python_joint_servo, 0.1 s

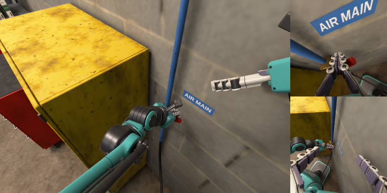R joints 31 -34 51 34 64 123, 329 -205 1604, 64 21 -74, 31 -95 0, 116. L joints -30 -9 123 16 42 148, 446 -118 1302, 55 -53 -65, -77 -62 -14, 0. Torso joints 349. Camera 50 2 1854, 66 2 -75, 4 -100 0
right.servo_j([0.537, -0.594, 0.891, 0.598, 1.112, 2.143])
right.gripper.move(0.116)
left.servo_j([-0.527, -0.161, 2.142, 0.281, 0.736, 2.588])
left.gripper.move(0.000)
torso.move(0.349)

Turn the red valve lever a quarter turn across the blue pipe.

right.servo_j([0.538, -0.595, 0.892, 0.600, 1.113, 2.142])
left.servo_j([-0.588, -0.090, 2.270, 0.230, 0.730, 2.665])
